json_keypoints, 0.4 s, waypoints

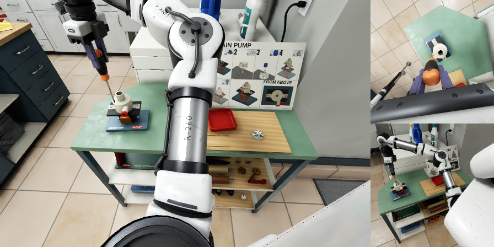R 812 8 319, -1 2 -100, 76 -64 -2, 31. Base. Head -24 48. Camera 242 -32 591, 61 -27 -74, -40 -92 0
{"arm": {"points": [813.9, 5.8, 439.2, 792.8, 24.6, 319.9, 831.8, -8.2, 318.7]}, "base": [0.0, 0.0, 0.000], "head": [-0.412, 0.838]}

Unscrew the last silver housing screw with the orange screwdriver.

{"arm": {"points": [842.7, 24.9, 436.8, 842.7, 47.7, 317.2, 839.9, 6.2, 316.5]}, "base": [-0.1, -0.1, 0.000]}
